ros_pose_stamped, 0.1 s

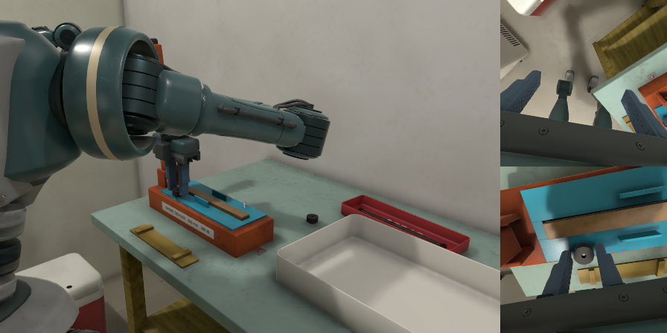R 354 -192 82, 0 0 -100, -59 -81 0, 32. L 473 87 192, 0 0 -100, 0 -100 0, 110. Base. Camera -517 -463 462, 93 11 -34, 12 -99 0
right_pose: {position: {x: 0.3539, y: -0.1917, z: 0.0819}, orientation: {x: -0.951, y: 0.310, z: -0.001, w: 0.002}}
right_gripper: {position: 0.0324}
left_pose: {position: {x: 0.4726, y: 0.0868, z: 0.1916}, orientation: {x: -1.000, y: 0.000, z: 0.000, w: 0.000}}
left_gripper: {position: 0.1100}
base: {forward: 0.0000, left: 0.0000, turn_left: 0.000}

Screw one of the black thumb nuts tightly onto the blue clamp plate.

right_pose: {position: {x: 0.3539, y: -0.1917, z: 0.0818}, orientation: {x: -0.994, y: 0.105, z: -0.001, w: 0.002}}
base: {forward: 0.0001, left: 0.0000, turn_left: 0.000}
